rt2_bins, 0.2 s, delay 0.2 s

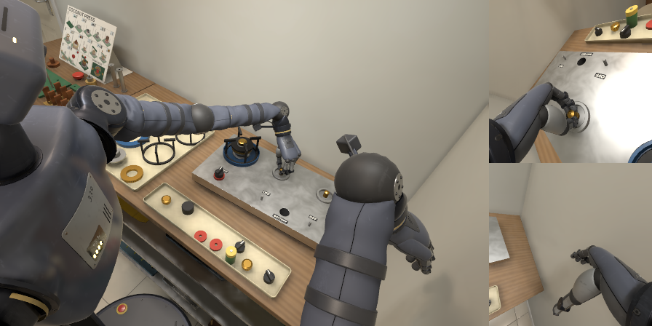R 608 -58 432, 0 0 -100, 100 0 0, 96, tips 15 -12 123, 21 106 124, 4 106 125, -13 107 122, -28 104 102. L 581 462 86, -1 -1 -100, -42 91 0, 9, tips 14 -34 124, 23 -57 125, 5 -59 124, -10 -43 56, -22 -41 51. Base. Camera 323 -285 871, 10 70 -71, 99 -6 9

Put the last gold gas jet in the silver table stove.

0 128 128 128 128 128 128 0 128 128 128 128 128 128 128 128 128 128 128 128 128 128 128 128 128 128 130 128 154 206 128 130 128 128 126 128 128 126 128 128 128 128 128 128 128 128 128 128
